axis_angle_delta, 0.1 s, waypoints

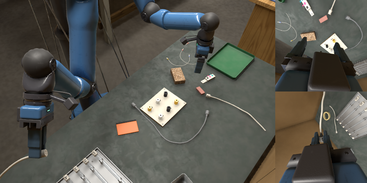R 87 -699 414, 6 -71 -70, -16 68 -71, 18. L 526 -78 205, 0 0 -100, 0 -100 0, 94. Base. Camera 383 -896 969, -11 61 -78, 98 18 0

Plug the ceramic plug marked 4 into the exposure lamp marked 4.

right position: -7.1 -0.2 -6.0; rotation: 0.37 -0.33 -0.87 26.9; gripper: 0.0
left position: 0.0 0.0 0.0
base: 0.0 0.0 0.0
